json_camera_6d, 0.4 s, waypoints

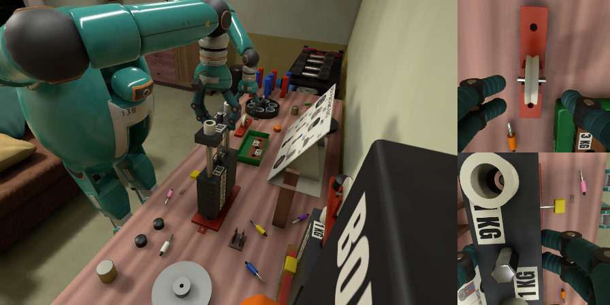R -42 -83 634, -5 81 58, -93 -26 28, 50, tips 0 -55 145, 12 12 146, -12 12 145. L 81 -201 1150, -4 81 59, 93 25 -28, 50, tips 0 34 145, 12 -33 147, -12 -33 146. Base. Camera 623, 4 -80 -60
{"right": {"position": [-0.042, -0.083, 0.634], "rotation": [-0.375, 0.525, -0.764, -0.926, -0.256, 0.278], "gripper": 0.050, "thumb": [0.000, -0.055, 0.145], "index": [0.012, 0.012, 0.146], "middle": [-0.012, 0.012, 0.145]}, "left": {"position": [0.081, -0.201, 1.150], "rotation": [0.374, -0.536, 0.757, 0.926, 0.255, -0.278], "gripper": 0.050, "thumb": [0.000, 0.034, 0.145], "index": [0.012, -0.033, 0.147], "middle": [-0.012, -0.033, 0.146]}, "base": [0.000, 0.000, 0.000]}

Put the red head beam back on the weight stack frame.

{"right": {"position": [-0.045, -0.032, 0.672], "rotation": [-0.375, 0.526, -0.763, -0.926, -0.245, 0.286], "gripper": 0.034, "thumb": [0.000, -0.022, 0.142], "index": [0.012, -0.010, 0.134], "middle": [-0.012, -0.010, 0.133]}, "left": {"position": [0.081, -0.202, 1.150], "rotation": [0.374, -0.535, 0.757, 0.926, 0.252, -0.280], "gripper": 0.050, "thumb": [0.000, 0.034, 0.145], "index": [0.012, -0.033, 0.146], "middle": [-0.012, -0.033, 0.146]}, "base": [0.000, 0.000, 0.000]}
